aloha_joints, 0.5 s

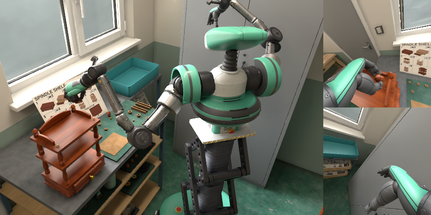R joints 113 37 -74 79 -103 94 -140, 556 -168 571, 0 0 -100, 100 0 0, 96, tips 15 -12 123, 21 106 124, 4 106 125, -13 107 122, -28 104 102. L joints -36 43 97 117 47 -103 40, 133 684 419, 28 2 -96, -15 -99 -7, 15, tips 15 -31 124, 24 -62 125, 6 -60 125, -10 -42 56, -22 -42 51. Torso joints 366. Base. Camera -981 619 1112, 79 -24 -57, -27 -96 3
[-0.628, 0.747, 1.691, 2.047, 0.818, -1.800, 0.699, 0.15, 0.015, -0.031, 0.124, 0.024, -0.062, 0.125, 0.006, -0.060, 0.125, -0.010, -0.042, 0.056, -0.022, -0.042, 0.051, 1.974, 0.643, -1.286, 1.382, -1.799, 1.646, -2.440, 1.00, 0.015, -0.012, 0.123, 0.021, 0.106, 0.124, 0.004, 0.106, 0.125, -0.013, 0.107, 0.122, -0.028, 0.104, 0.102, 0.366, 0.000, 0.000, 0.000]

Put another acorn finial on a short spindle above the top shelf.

[-0.789, 0.807, 1.867, 1.827, 0.608, -1.906, 0.663, 0.00, 0.016, -0.039, 0.122, 0.023, -0.059, 0.124, 0.006, -0.056, 0.124, -0.010, -0.043, 0.056, -0.021, -0.041, 0.051, 1.974, 0.643, -1.286, 1.382, -1.800, 1.646, -2.440, 1.00, 0.015, -0.012, 0.123, 0.021, 0.106, 0.124, 0.004, 0.106, 0.125, -0.013, 0.107, 0.122, -0.028, 0.104, 0.102, 0.365, 0.000, 0.000, 0.000]
